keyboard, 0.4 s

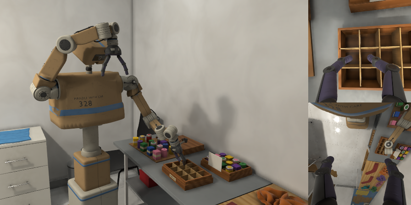R -210 132 1392, 8 99 -11, 80 0 61, 126, tips 0 -74 146, 0 74 147. L 183 702 1512, 33 91 24, 47 6 -88, 37, tips 0 28 146, 0 -26 146. Base. Camera 781, 0 21 98, 100 -1 0

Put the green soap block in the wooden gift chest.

L> a18 r30 w57 k2 j2 z15 index 0 1 0
